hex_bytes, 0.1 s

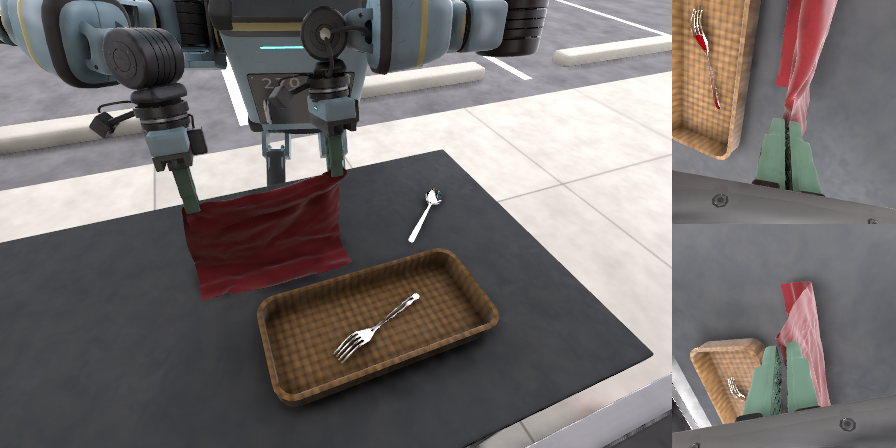R -223 368 397, 10 95 -30, -33 32 89, 7. L 7 364 489, 11 95 -31, -32 32 89, 2. Base. Camera 552, 1 72 69, 100 -2 0

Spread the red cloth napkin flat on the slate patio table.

8008AF85A7D47FF800F448008B985D7D37FF801FFF800800800
